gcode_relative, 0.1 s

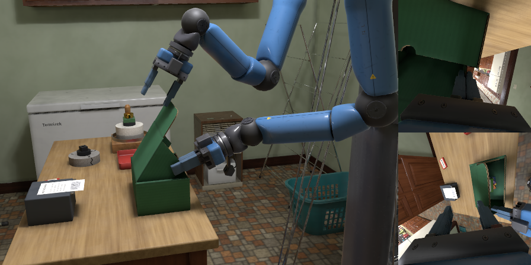R 532 51 1146, 51 9 -86, -84 -14 -52, 58. L 483 147 972, 92 19 -36, -21 98 -4, 6. Base. Camera 457 1153 1351, -4 -96 -27, -100 4 -2

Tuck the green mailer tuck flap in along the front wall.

T1 G91 G1 X-5.3 Y-1.0 Z-8.2 A-0.1 B0.1 C0.2 S58.2
T2 G91 G1 X0.0 Y0.0 Z0.0 A0.0 B0.0 C0.0 S3.6
